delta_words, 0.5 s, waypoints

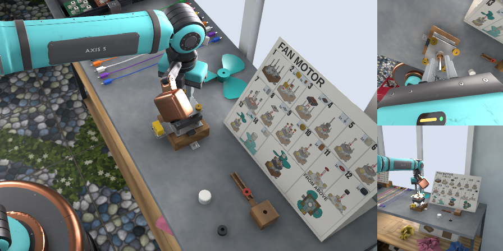R -14 773 650, 0 100 0, 93 0 -37, 23. Camera 926, 0 81 58, 100 0 0

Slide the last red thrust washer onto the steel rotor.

R right 21 up 69 near 25 ccw 7
